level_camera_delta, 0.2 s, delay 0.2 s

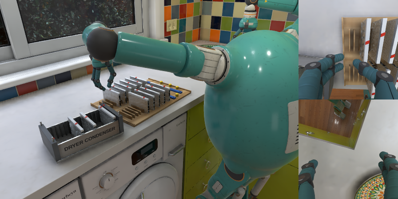R 516 324 1287, -1 100 0, -90 -1 43, 126, tips 0 -75 146, 12 74 147, -12 74 147. L -205 397 946, 0 100 -1, 72 0 70, 18, tips 0 18 146, 12 -17 147, -12 -17 147. Base. Camera 525, -1 45 89, 100 3 0

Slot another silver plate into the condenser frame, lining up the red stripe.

R500500500500500500500 L496500568501494500501t500500500i500500500m500500500
